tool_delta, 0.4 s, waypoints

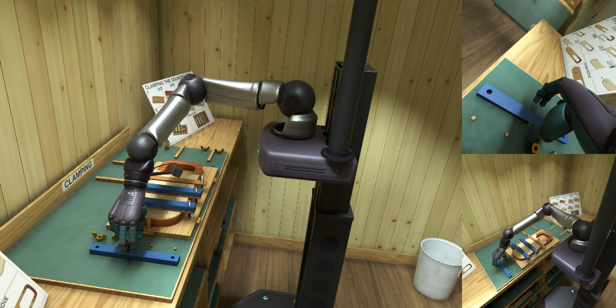R -217 581 736, 0 100 0, -16 0 -99, 38, tips 15 20 124, 24 73 125, 6 74 126, -10 40 66, -22 39 59. Base. Camera 647, 2 41 91, 100 -5 0

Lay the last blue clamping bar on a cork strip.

R502500534500500499501t500500500i500500500m500499500r500500500l500500500
